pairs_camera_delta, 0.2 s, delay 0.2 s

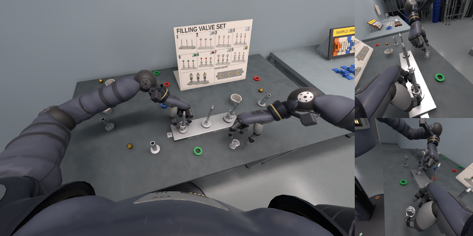R 239 81 471, -18 84 51, -92 -33 22, 27, tips 15 18 124, 15 76 125, 7 43 74, -10 40 66, -21 39 60. L 22 26 510, 12 86 50, -96 23 -16, 18, tips 15 -24 124, 15 -70 125, 6 -45 62, -10 -42 56, -22 -41 51. Base. Camera 504, 0 -55 -83

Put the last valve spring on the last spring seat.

R: position x=+0 y=-1 z=+0 rotation rx=+0.1 ry=+0.0 rz=+0.0 grip=-1 thumb thumb_x=+0 thumb_y=+0 thumb_z=+0 middle middle_x=+0 middle_y=+0 middle_z=+0 ring ring_x=+0 ring_y=+0 ring_z=+0 little little_x=+0 little_y=+0 little_z=+0 | L: position x=+0 y=-13 z=-19 grip=+8 thumb thumb_x=+0 thumb_y=+6 thumb_z=+0 index index_x=+0 index_y=-6 index_z=+0 middle middle_x=+0 middle_y=+2 middle_z=+8 ring ring_x=+0 ring_y=+1 ring_z=+8 little little_x=+1 little_y=+2 little_z=+7 | base forward=+0 left=+0 turn_left=+0.0
